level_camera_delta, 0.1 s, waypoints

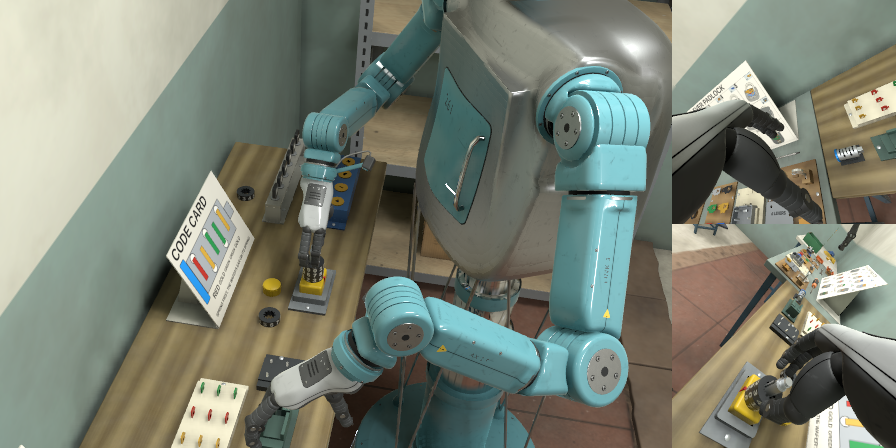R 7 929 1066, 0 100 0, -23 0 -97, 45, tips 15 16 125, 22 76 126, 4 77 125. L -6 803 584, 0 100 0, 97 0 24, 96, tips 15 12 123, 21 -106 124, 4 -106 125. Base. Camera 1833, 3 63 78, 100 -5 0

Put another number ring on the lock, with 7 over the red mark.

R463496497499500500504t500498500i500503500m500502500 L500500500 B499500500
